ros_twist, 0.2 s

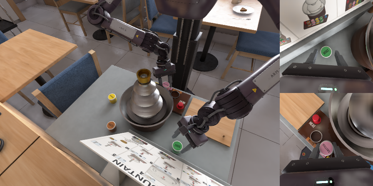R 301 40 832, 28 31 -91, 75 -66 1, 42. L 564 223 834, 34 -26 -90, -59 -81 1, 58. Base. Camera 802 230 1455, -49 -37 -79, -52 85 -8

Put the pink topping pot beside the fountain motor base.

right_twist: {linear: {x: 0.001, y: -0.001, z: -0.056}, angular: {x: 0.00, y: 0.00, z: 0.00}}
right_gripper: {position: 0.037}
left_twist: {linear: {x: 0.000, y: 0.000, z: 0.000}, angular: {x: 0.00, y: 0.00, z: 0.00}}
left_gripper: {position: 0.058}
cmd_vel: {linear: {x: 0.000, y: 0.000}, angular: {z: 0.00}}
